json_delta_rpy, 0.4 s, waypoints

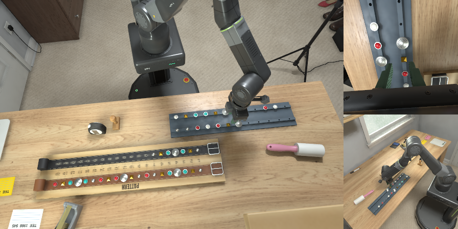R 537 244 89, 0 -1 -100, 99 -12 0, 33. Base. Camera 870 -47 928, -43 5 -90, 21 98 -5

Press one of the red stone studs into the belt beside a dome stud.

{"arm": {"position": {"x": -18.5, "y": 100.5, "z": -0.3}, "rotation": {"roll": 0.6, "pitch": 0.1, "yaw": -0.3}}, "base": {"forward": -0.1, "left": 0.2, "turn_left": 0.0}}
